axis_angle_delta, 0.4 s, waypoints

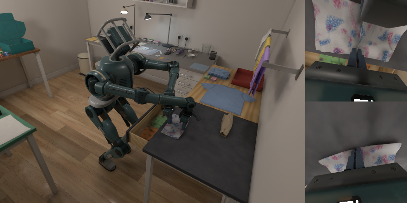R 597 -4 774, -3 1 -100, 3 -100 -1, 4. L 492 -7 776, 18 0 -98, 3 -100 1, 5. Base. Camera 826 -914 1592, -39 73 -57, 86 51 6

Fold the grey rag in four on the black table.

right position: -0.1 0.3 2.1; rotation: -0.30 -0.85 0.42 0.1; gripper: 0.0
left position: 0.0 0.4 2.0; rotation: 1.00 0.01 -0.08 0.5; gripper: 0.6
base: 0.0 0.0 0.0
